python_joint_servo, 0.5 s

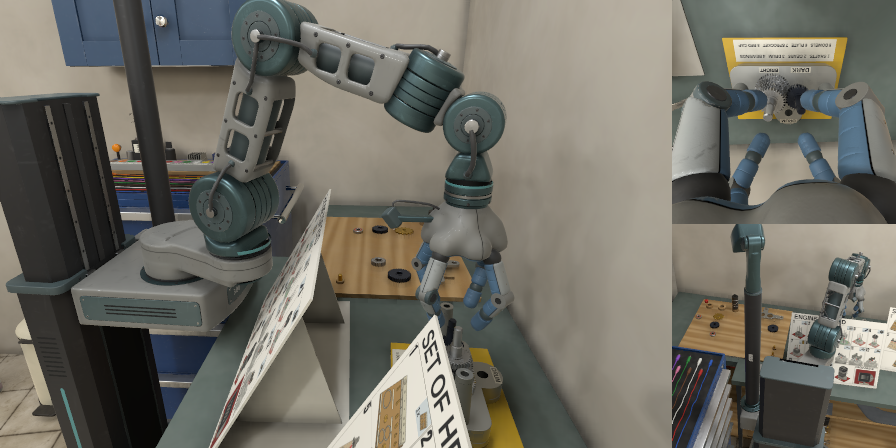R joints 25 -8 14 104 0 62 -62, 564 -179 969, 1 0 -100, 71 70 0, 57, tips 0 -38 157, 38 0 157, 0 38 158, -38 0 157. Torso joints 573. Base. Camera 447 -700 1292, -10 93 -36, 99 11 0
arm.servo_j([0.435, -0.137, 0.242, 1.808, -0.002, 1.087, -1.075])
arm.gripper.move(0.057)
arm.move_thumb(0.000, -0.038, 0.157)
arm.move_index(0.038, 0.000, 0.157)
arm.move_middle(0.000, 0.038, 0.158)
arm.move_ring(-0.038, 0.000, 0.157)
torso.move(0.573)
base.move(0.000, 0.000, 0.000)

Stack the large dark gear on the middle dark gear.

arm.servo_j([0.274, -0.199, 0.110, 2.010, -0.001, 1.019, -0.852])
arm.gripper.move(0.058)
arm.move_thumb(0.000, -0.039, 0.158)
arm.move_middle(0.000, 0.039, 0.157)
